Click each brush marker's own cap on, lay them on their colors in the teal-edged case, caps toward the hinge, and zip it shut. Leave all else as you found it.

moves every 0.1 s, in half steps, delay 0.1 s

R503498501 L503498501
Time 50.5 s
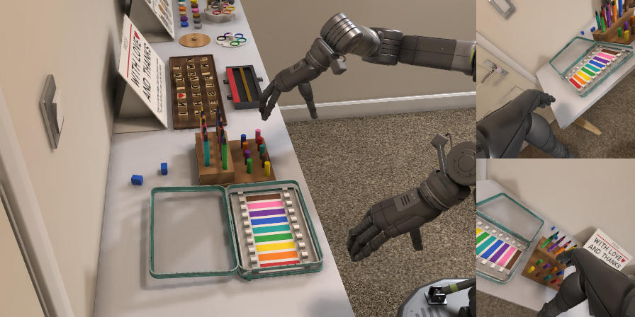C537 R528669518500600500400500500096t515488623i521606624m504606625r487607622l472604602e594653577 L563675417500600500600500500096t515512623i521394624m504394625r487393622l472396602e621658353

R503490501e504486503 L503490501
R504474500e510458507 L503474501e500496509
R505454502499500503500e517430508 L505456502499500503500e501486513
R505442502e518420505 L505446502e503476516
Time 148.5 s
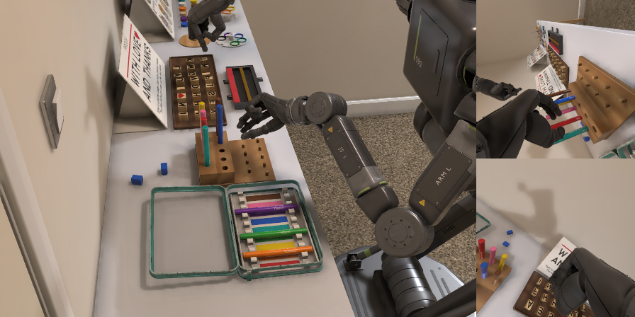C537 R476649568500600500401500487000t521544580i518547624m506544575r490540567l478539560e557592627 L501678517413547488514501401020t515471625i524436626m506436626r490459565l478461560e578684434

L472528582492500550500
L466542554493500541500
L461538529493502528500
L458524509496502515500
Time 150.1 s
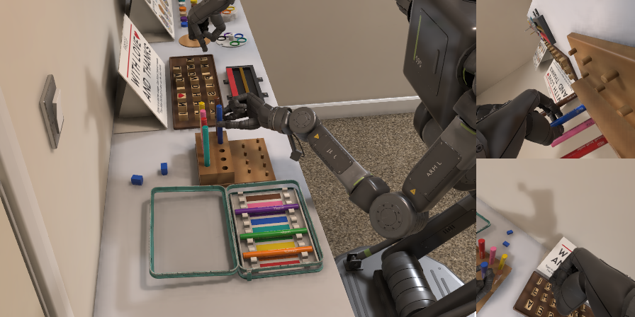C537 R476649568500600500401500487000t521544580i518547624m506544575r490540567l478539560e556592626 L487683533402512488513500401010t515466624i524442626m507442625r490459562l479460556e581690453

Lr500499497l500500498
Ll500500498
hold
Lr500499497l500499498
L503496496
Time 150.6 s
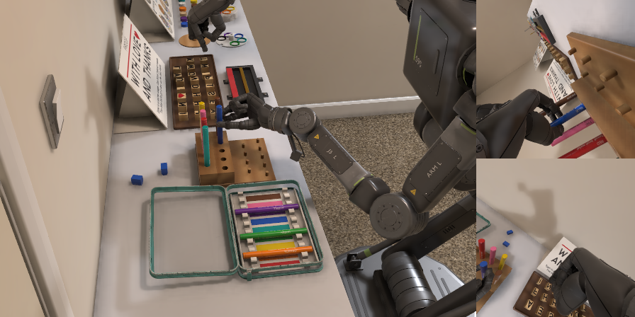C537 R476649568500600500401500487000t521544580i518547624m506544575r490540567l478539560e556592626 L487683533402512488513500401010t515466624i524442626m507442625r490458558l479460553e581690452

L504476498
L502450499r500499499l500499499
L502430499
L502426495501500497500
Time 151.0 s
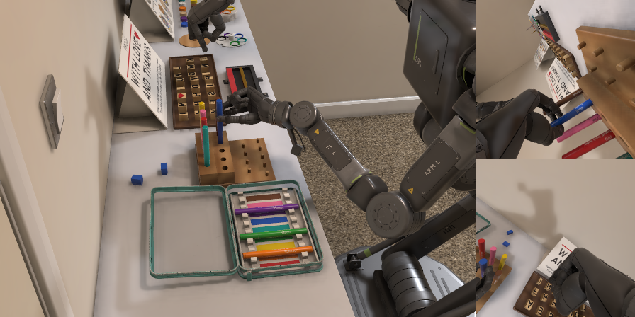C537 R476649568500600500401500487000t521544580i518547624m506544575r490540567l478539560e556592626 L487677533402512487513500401010t515466624i524442626m507442625r490457556l478459551e579688452

L508428479502500486500
L514438458504500471500
L520468440506500457500
L524498429508500447500
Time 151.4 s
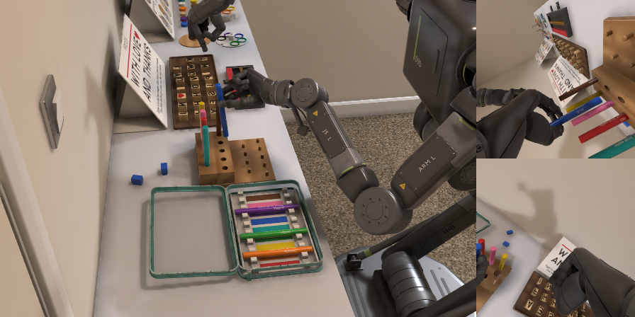C537 R476649568500600500401500487000t521544580i518547624m506544575r490540567l478539560e556592626 L488665527404526488513500401010t515466624i524442626m507442625r490457556l478458551e570682447

L524516425508500441500
L522518424508500441500
L520518424508498441500
L520518424508498441500
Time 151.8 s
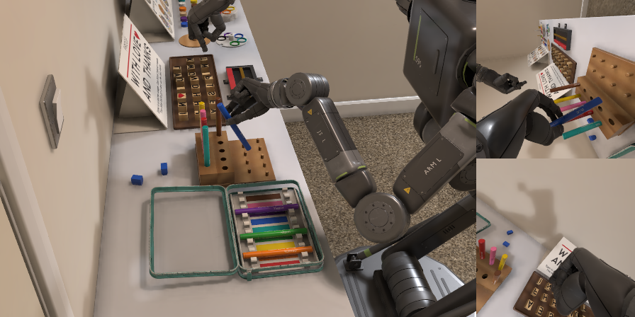C537 R476649568500600500401500487000t521544580i518547624m506544575r490540567l478539560e557592627 L493669514419557490512500401010t515466624i524442626m507442625r490457556l478458551e566675436

L520520424508500441500
L519522423508500441500
L518524421508500441500e502482471
L520530420508498441500
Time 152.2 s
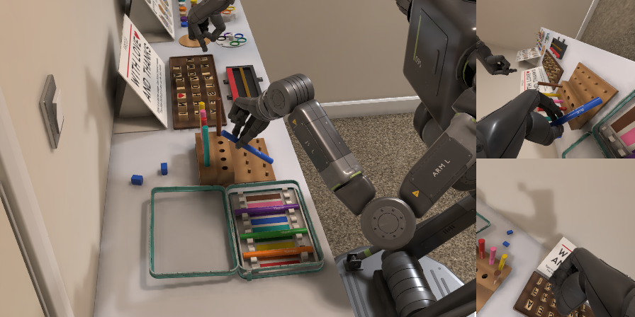C537 R476649568500600500401500487000t521544580i518547624m506544575r490540567l478539560e557592627 L498675497453588494512500401010t514466624i524442626m507442625r490457556l478458551e565670427

L522540419508498446500
L520550420507500453500t502491497
L520560424505500463500
L521564431503500470500
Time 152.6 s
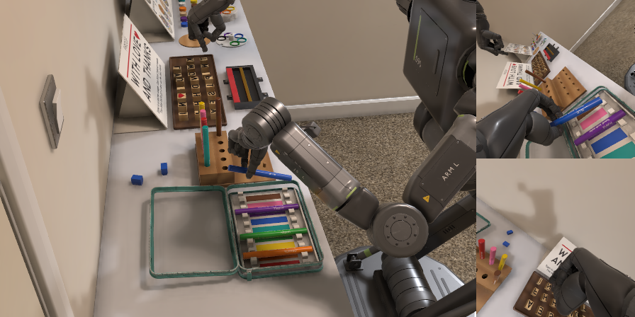C537 R476649568500600500401500487000t521544580i518547624m506544575r490540567l478539560e557592627 L504684481487599499513500401010t515466624i524442626m507442625r490457556l478458551e568668421

L519558441502500477500
L515546456503500483500
L508526474500500491500
L504510489
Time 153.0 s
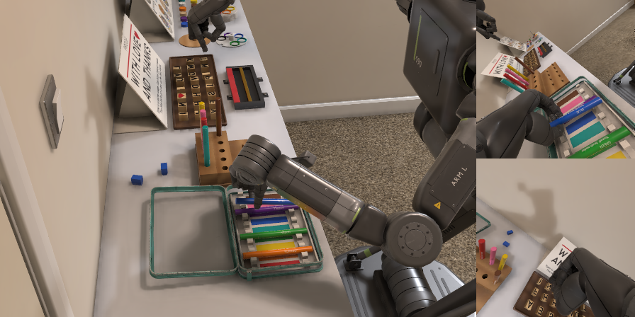C537 R476649568500600500401500487000t521544580i518547624m506544575r490540567l478539560e557592627 L507696470503600501513501401010t515466624i524442626m507442625r490457556l478458551e573669417

hold
hold
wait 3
L502498504
hold
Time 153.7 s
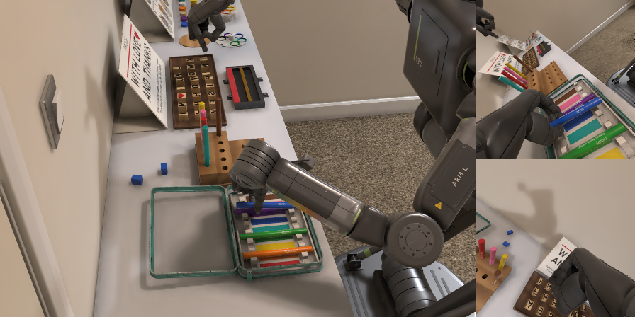C537 R476649568500600500401500487000t521544580i518547624m506544575r490540567l478539560e557592627 L507696470503600500513500401010t515466624i524442626m507442625r490457556l478458551e573669416

hold
L502496499
hold
hold
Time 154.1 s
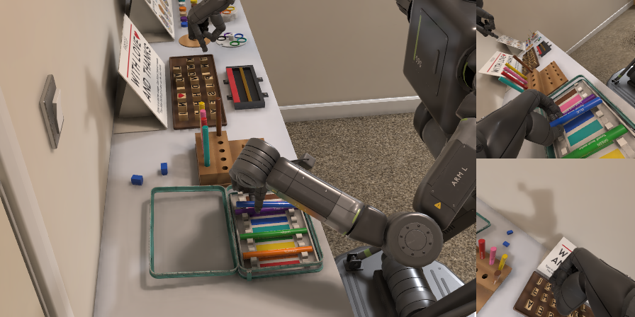C537 R476649568500600500401500487000t521544580i518547624m506544575r490540567l478539560e557592627 L507696470503600500513500401010t515466624i524442626m507442625r490457556l478458551e573670416

L504516498500496500500
L503532496502492499500t502493499i499505499m499503499
L503538496t501498500i500502500m500501500
L502532499501496502500t500501500i500499500m500499500
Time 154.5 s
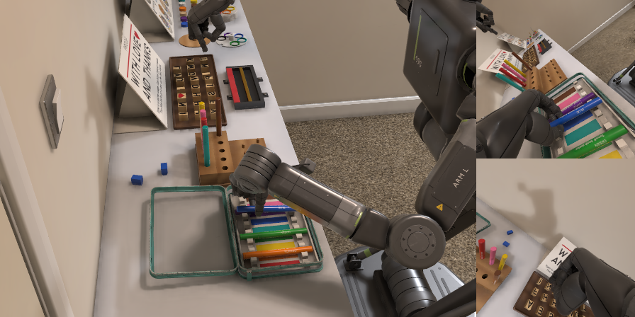C537 R476649568500600500401500487000t521544580i518547624m506544575r490540567l478539560e557592627 L507700470503600501516500401010t515467624i524442626m506442625r490457556l478458551e574671416

L503518501i500499500m500499500
Lt500501499i500498499m500498499
L502498499t500502500i500498500m500498500
Li500498500
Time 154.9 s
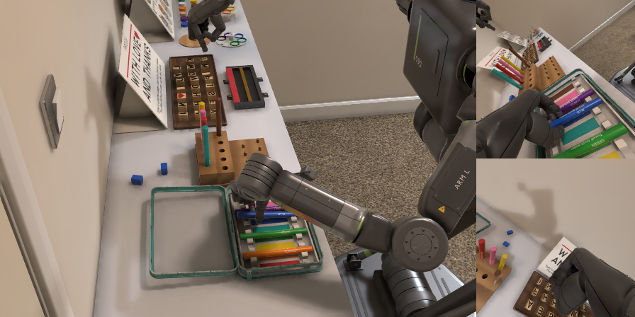C537 R476649568500600500401500487000t521544580i518547624m506544575r490540567l478539560e557592627 L508704470503600501517501401013t515468624i525440626m507440625r490457556l478458551e576672417

Lt500501500i500497500m500498500r500501502l500501501
Lt500499500i499498500r500503503l500501503
L502488499r500502506
L501460502r500501504l501501506
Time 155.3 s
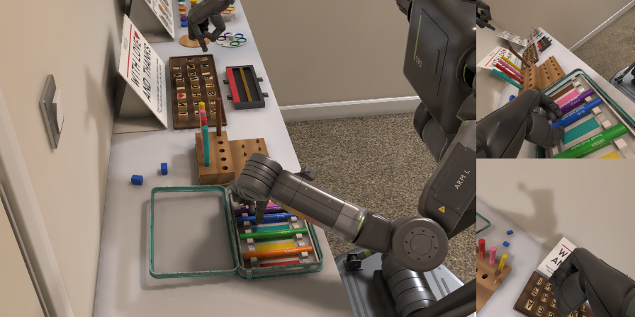C537 R476649568500600500401500487000t521544580i518547624m506544575r490540567l478539560e557592627 L508704470503600501517501401017t515469624i524437626m507438625r490459558l478460553e576672417

L501438515499500507500t500502500i500499499m500498500
L500434547496502524500r500500502l500500503
L497446579493502541500i500499500r500500502l500500502
L496458599492502553500r500500502
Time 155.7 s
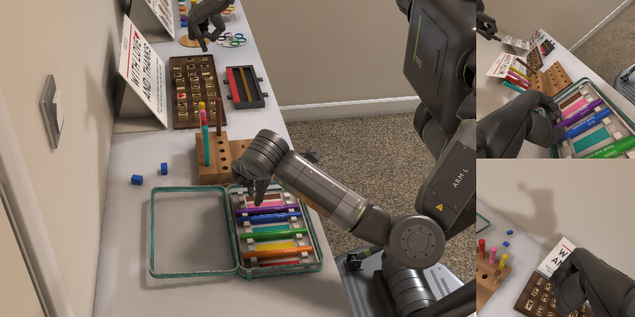C537 R476649568500600500401500487000t521544580i518547624m506544575r490540567l478539560e557592627 L507693476492600499516501401020t515471624i524436625m507436625r490460563l478460558e574671416

L496468605491502557500r500500502
L495470608492502559500r500500502
L495472608491502562500r500500502e500534557
L495472606491502562500e502538565
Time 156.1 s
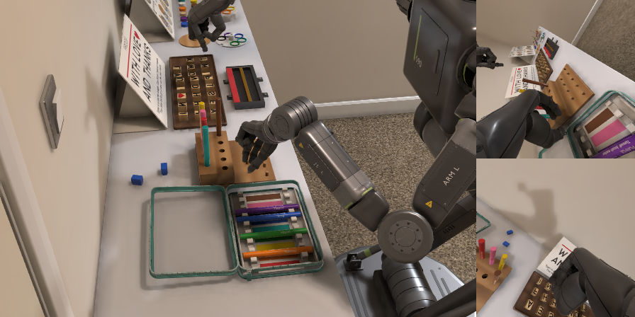C537 R476649568500600500401500487000t521544580i518547624m506544575r490540567l478539560e557592627 L504686498454588493515500401020t515471624i524436626m507436625r490460565l478460559e573675423

L495474606491502562500
L495474606491502562500
L492476605491502562500
L490480606491502562500
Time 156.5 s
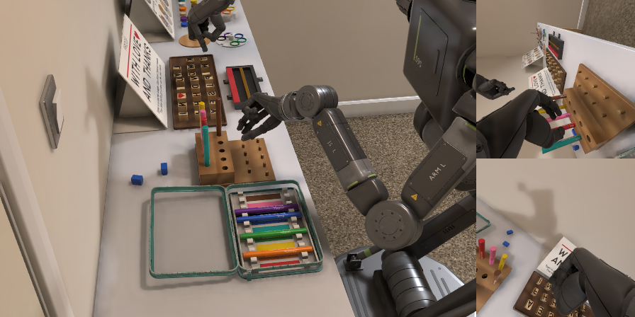C537 R476649568500600500401500487000t521544580i518547624m506544575r490540567l478539560e557592627 L501680520421561489514500401020t515471624i524436626m507436625r490460566l478460559e574682438

L484494598492502559500
L475520583493500556500
L465538563493500547500
L462538538494502534500
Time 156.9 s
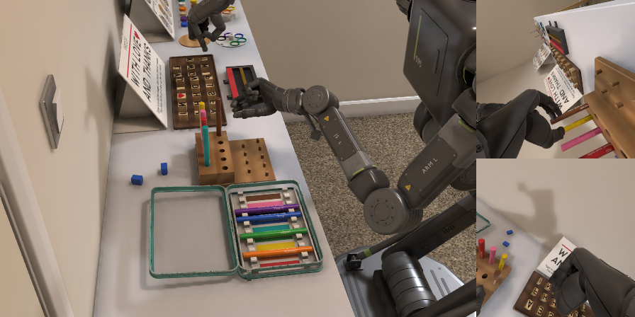C537 R476649568500600500401500487000t521544580i518547624m506544575r490540567l478539560e557592626 L496679539404524487513501401020t515471624i524436626m507436625r490460566l478460559e578688454

L458526515496502520500
L457514498
L463504493t500496500i500505500m500504500
L480500494t500495500i500506500m500505500
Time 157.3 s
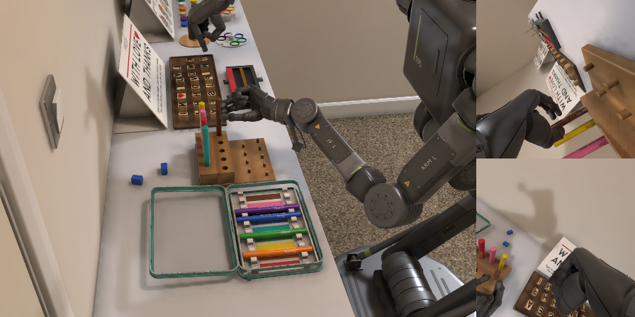C537 R476649568500600500401500487000t521544580i518547624m506544575r490540567l478539560e556592626 L487683542402512488512500401020t515471624i524436626m507436625r490460566l478460559e579689460

L494500496i500506500m500505500
Lt500496500i500506500m500505500
Lt500501500i500501499m500505500
Lt501497499i499503499m499501499
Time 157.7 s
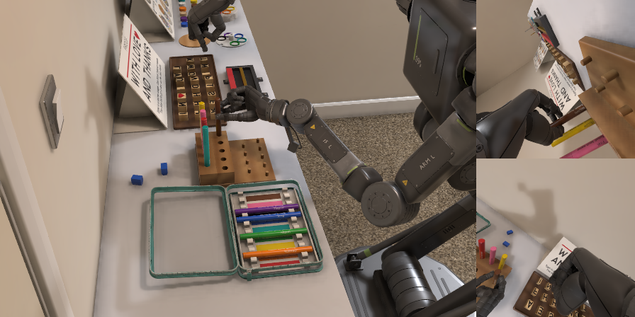C537 R476649568500600500401500487000t521544580i518547624m506544575r490540567l478539560e556592626 L486683542402512488512500401011t515468625i524442626m507442626r490460566l478460559e578688460

Lt501492497i499504498m499501498r500500499l501500499
Lt501488497i499505499m500502499r500500497l501500497
Li499506498m500503499
Lt501491498r500500497l501500497
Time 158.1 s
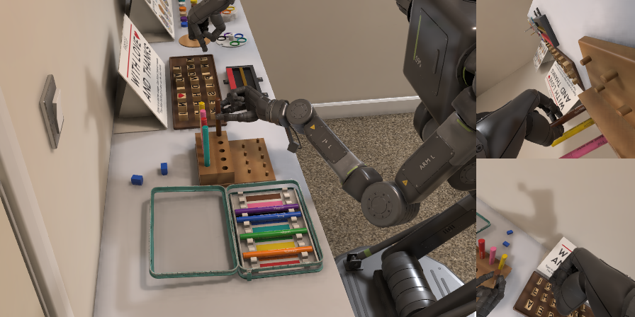C537 R476649568500600500401500487000t521544580i518547624m506544575r490540567l478539560e556592626 L486683542402512488512500401010t515466624i524442626m506441625r490460564l479460557e578688460

L503498496m500504498r500500497
Lr500500497l500500498
hold
Lr500500497l500500498
